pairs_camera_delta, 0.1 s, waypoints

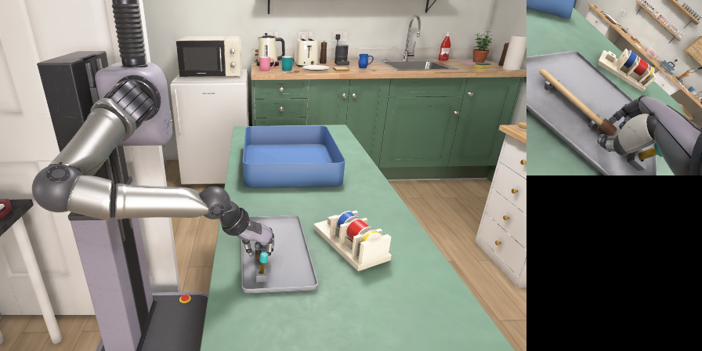R -10 187 908, -1 80 61, 100 -3 5, 12, tips 13 22 104, 13 57 105, 5 36 63, -8 34 55. Base. Camera 583, -1 -90 -43

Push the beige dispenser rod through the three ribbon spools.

position x=+1 y=+2 z=+1 rotation rx=-0.1 ry=+0.1 rz=-0.5 grip=-7 thumb thumb_x=+0 thumb_y=+3 thumb_z=+0 index index_x=+0 index_y=-4 index_z=+0 middle middle_x=+0 middle_y=+0 middle_z=-1 ring ring_x=+0 ring_y=+0 ring_z=-1 | base forward=+0 left=+0 turn_left=+0.0
